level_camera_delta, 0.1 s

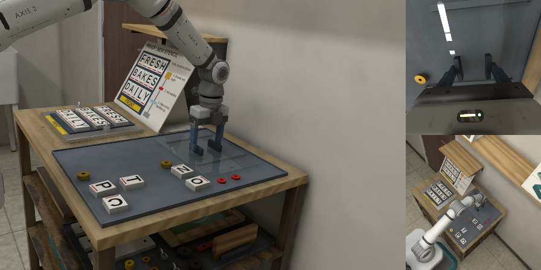R 45 396 993, -1 100 0, 82 1 58, 81. Base. Camera 434, 3 35 94, 100 -9 0

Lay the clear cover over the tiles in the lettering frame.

R495473497500500500491
